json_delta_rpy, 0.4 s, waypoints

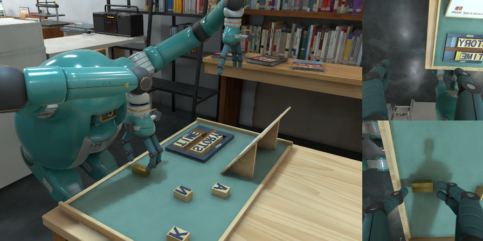R 436 -144 792, -1 0 -100, 100 1 -1, 58, tips 0 -39 145, 12 37 147, -12 37 147. L 464 340 974, 0 0 -100, 0 -100 0, 126, tips 0 75 145, 12 -74 147, -12 -74 147. Base. Camera 953 -725 1242, -51 77 -39, 83 56 1

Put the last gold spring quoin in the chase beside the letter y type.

{"right": {"position": {"x": -1.0, "y": -0.3, "z": -15.7}, "grip": 0.35, "thumb": {"thumb_x": 0.0, "thumb_y": 7.3, "thumb_z": 0.0}, "index": {"index_x": 0.0, "index_y": -7.2, "index_z": 0.0}, "middle": {"middle_x": 0.0, "middle_y": -7.2, "middle_z": 0.0}}, "left": {"position": {"x": 0.2, "y": -0.2, "z": 0.0}}, "base": {"forward": -0.1, "left": 0.0, "turn_left": 0.0}}
